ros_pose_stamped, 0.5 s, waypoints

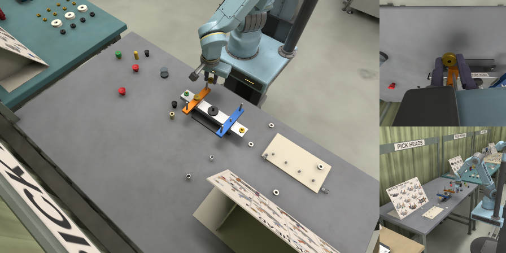R 420 47 83, 0 0 -100, -21 98 0, 24. Base. Camera 950 380 775, -40 -31 -86, -63 77 1
pose: {position: {x: 0.4204, y: 0.0467, z: 0.0834}, orientation: {x: -0.107, y: 0.994, z: -0.002, w: 0.000}}
gripper: {position: 0.0239}
base: {forward: 0.0000, left: 0.0000, turn_left: 0.000}

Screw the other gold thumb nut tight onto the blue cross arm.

pose: {position: {x: 0.4430, y: 0.0754, z: 0.1511}, orientation: {x: -0.501, y: 0.866, z: -0.005, w: -0.004}}
gripper: {position: 0.0003}
base: {forward: 0.0000, left: -0.0001, turn_left: 0.000}
